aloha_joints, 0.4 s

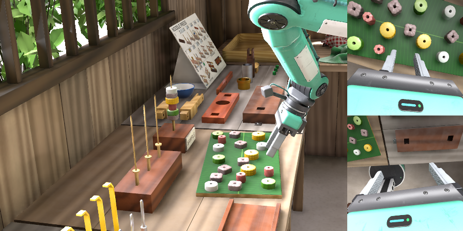R joints 104 72 -85 117 -78 104 -134, 471 -381 310, 0 0 -100, 0 -100 0, 110. L joints 105 7 -130 123 54 -65 -48, 470 22 61, 47 2 -88, 7 -100 1, 42. Torso joints 594. Camera 476 1330 608, 18 -93 -32, -98 -17 -6
[1.840, 0.127, -2.277, 2.139, 0.949, -1.136, -0.839, 0.38, 1.808, 1.263, -1.490, 2.044, -1.365, 1.810, -2.333, 1.00, 0.594]

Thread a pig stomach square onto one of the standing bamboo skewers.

[1.806, 0.135, -2.214, 2.043, 1.139, -1.179, -0.749, 0.38, 1.808, 1.263, -1.490, 2.044, -1.365, 1.810, -2.333, 1.00, 0.594]
